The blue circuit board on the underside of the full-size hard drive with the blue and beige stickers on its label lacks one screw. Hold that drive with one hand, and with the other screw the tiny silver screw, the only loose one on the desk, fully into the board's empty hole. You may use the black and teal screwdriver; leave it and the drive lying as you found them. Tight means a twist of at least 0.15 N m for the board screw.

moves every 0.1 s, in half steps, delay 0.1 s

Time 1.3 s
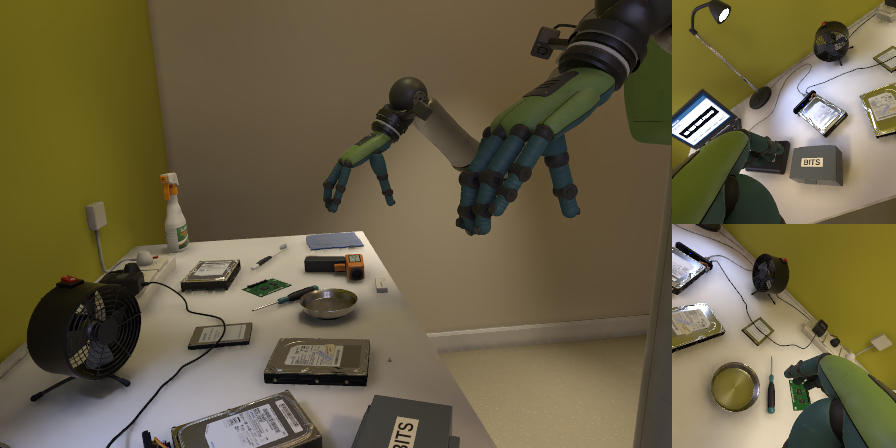C514 R510542469499600500404499473096t515488623i521606624m504606625r487607622l472604602e590537521 L543525360500600499596501528096t515512623i521394624m504394625r487393622l472396602e636516334

hold
Rm500498500
Ri498500500m500481499r500489501l500498501
Ri496500500m500456485r500458494l502476507
Ri495500500m502446462r502437467l506446496
Rm502461457r503451448l507440468
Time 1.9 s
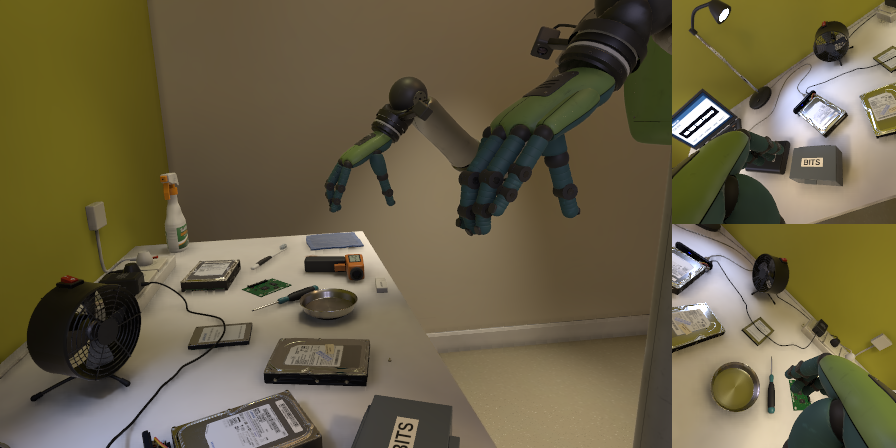C514 R510543469499600500404499473091t515488623i519605624m504582622r487588622l472596606e590537521 L543525360500600499596501528096t515512623i521394624m504394625r487393622l472396602e636516334

Ri498500500m502484471l505464455
Rl501490466
Rm500499494l500501485
Ri500499500m500500495r500501495l500501494
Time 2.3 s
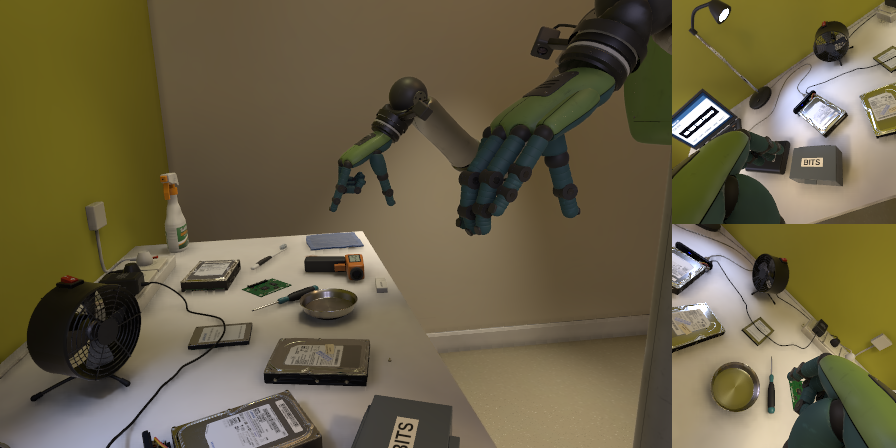C514 R510542469499600500404499473072t515488623i515605624m506544579r490539571l479538566e590537521 L543525360500600499596501528096t515512623i521394624m504394625r487393622l472396602e636516334

R500504496500502500500t500506501i500494501
R501508487497506501500t500511501i500489501
R505516472493514501500t500512501i500486498
R508528456490520502500t500511499i500486492
